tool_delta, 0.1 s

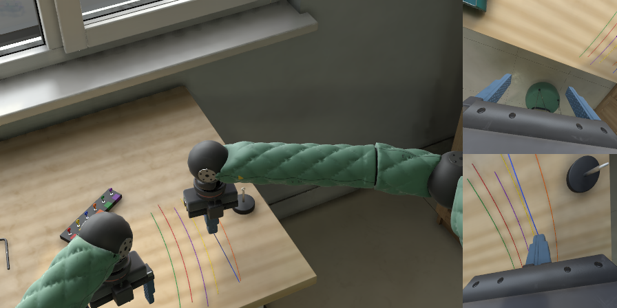R -58 1331 1131, 0 100 0, 95 0 30, 0. L -217 1195 815, 0 100 0, 85 0 53, 110. Camera 2152, -1 70 72, 100 1 0

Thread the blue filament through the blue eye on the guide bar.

R500497500500500499500 L500500500500500500500
